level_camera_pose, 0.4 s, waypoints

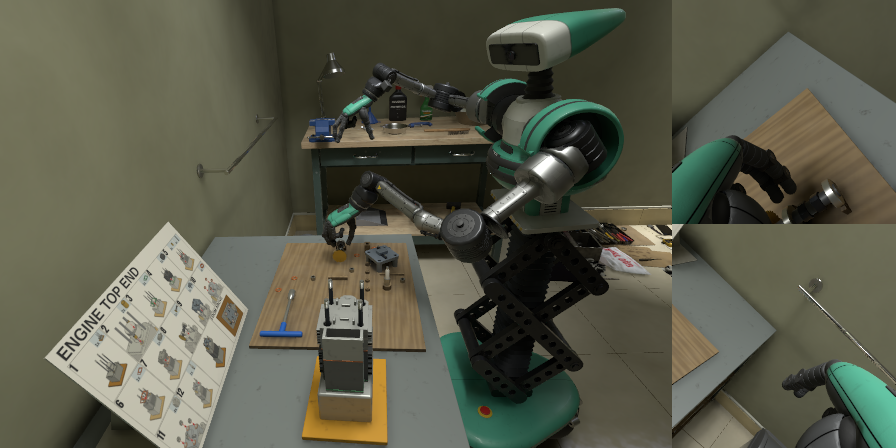R 49 325 1306, 0 100 -1, -99 -1 -13, 96, tips 15 -13 123, 23 104 125, 6 106 125, -10 40 66, -22 39 59. L -8 582 1051, 2 100 -1, 100 -2 -7, 29, tips 15 -25 124, 23 -69 126, 6 -69 125, -10 -40 66, -21 -39 59. Base. Camera 646, -2 44 90, 100 4 0
R512581577500600499401499487096t500500500i500500500m500500500r500500500l500500500 L498645513502600499600498493029t500500500i500500500m500500500r500500500l500500500 B500500500

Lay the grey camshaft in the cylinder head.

Ri500501500l501500499 L498651516501600499600499493030
